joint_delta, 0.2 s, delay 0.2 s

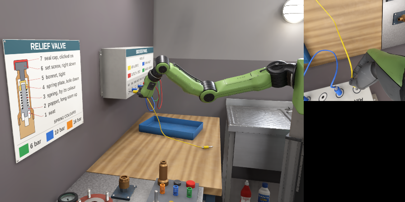R joints 53 54 64 -101 -103, 436 -726 343, -27 -93 -27, 37 16 -92, 0, tips 15 36 124, 16 56 126, 7 45 65, -10 42 57. Torso joints 758. Base. Camera 1434 189 599, -75 -63 -22, -64 76 1

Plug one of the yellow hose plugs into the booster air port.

R509499487510499500t501507498i501492497m500500500r500500500 B500500500
